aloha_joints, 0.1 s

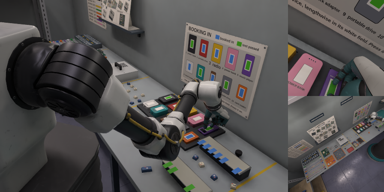R joints 33 18 66 4 -71 41, 582 -410 36, 0 22 -98, 72 -68 -16, 10, tips 15 29 125, 16 64 125, 6 43 74, -10 41 66, -22 39 60. Torso joints 376. Base. Camera -279 -400 634, 83 28 -49, 32 -95 1
[0.572, 0.313, 1.149, 0.077, -1.242, 0.712, 0.10, 0.015, 0.029, 0.125, 0.016, 0.064, 0.125, 0.006, 0.043, 0.074, -0.010, 0.041, 0.066, -0.022, 0.039, 0.060, 0.376, 0.000, 0.000, 0.000]

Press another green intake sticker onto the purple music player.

[0.669, 0.326, 1.007, 0.160, -1.303, 0.666, 0.10, 0.015, 0.030, 0.124, 0.015, 0.064, 0.126, 0.006, 0.043, 0.074, -0.010, 0.041, 0.066, -0.022, 0.039, 0.060, 0.376, 0.000, 0.000, 0.000]
